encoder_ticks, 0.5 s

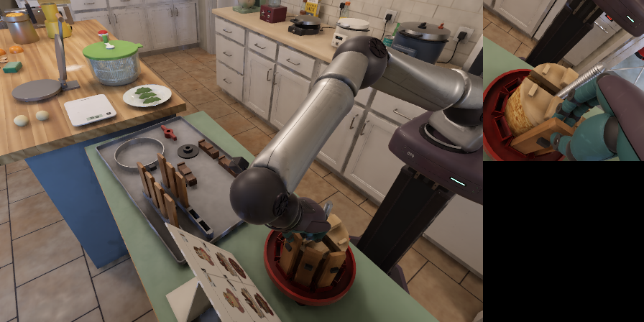R joints 25 73 58 53 -41 112 -155, 569 -39 1064, -3 0 -100, -100 8 3, 7, tips 15 37 124, 23 58 125, 6 58 125, -10 43 56, -22 42 51. Torso joints 831. Base. Camera 852 142 1536, -45 -60 -66, -82 58 4
2333,2878,2705,2646,1583,3328,280,7,15,37,124,23,58,125,6,58,125,-10,43,56,-22,42,51,831,0,0,2048

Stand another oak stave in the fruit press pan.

2329,2893,2698,2642,1577,3314,275,0,16,56,117,22,49,122,5,48,121,-10,42,56,-21,41,51,831,0,0,2048
